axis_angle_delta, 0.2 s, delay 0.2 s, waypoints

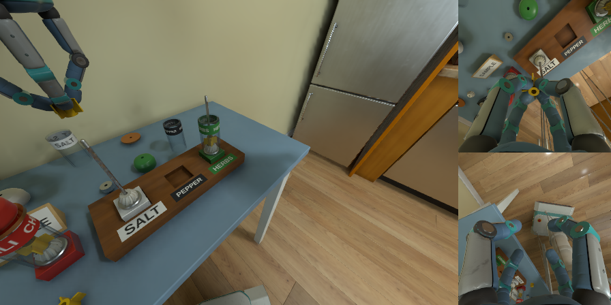R 296 -414 1124, -1 0 -100, -80 59 1, 49, tips 0 -31 123, 32 0 123, 0 31 123, -32 0 123. L 380 141 1057, 0 0 -100, 58 -81 0, 8, tips 0 10 123, 11 0 123, 0 -12 123, -11 0 123. Base. Head -13 42. Camera 158 -18 1130, 73 -16 -67, -22 -98 0

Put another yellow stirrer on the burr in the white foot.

right position: 0.0 0.1 0.0; gripper: 5.0; thumb: 0.0 0.0 0.0; index: 0.0 0.0 0.0; middle: 0.0 0.0 0.0; ring: 0.0 0.0 0.0
left position: -2.9 -1.2 1.4; rotation: 0.01 0.99 -0.11 0.3; gripper: 0.0; thumb: 0.0 -1.1 -0.6; index: -1.6 0.0 -0.9; middle: 0.0 1.7 -1.0; ring: 1.6 0.0 -0.9
base: -0.1 0.0 0.1
head: 0.0 -0.2
